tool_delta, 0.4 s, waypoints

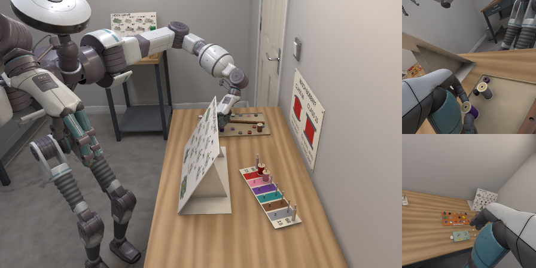R -295 374 576, 0 100 0, 77 0 -64, 119, tips 21 -14 152, 30 130 154, 6 130 155. L 72 815 1349, -3 100 -5, 54 6 84, 12, tips 24 -34 133, 26 -79 135, 9 -55 92. Base. Camera 1643, -2 53 85, 100 4 0

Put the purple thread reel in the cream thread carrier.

R500500500 L495500477500500500488t500495498i500504499m500501493 B500500500
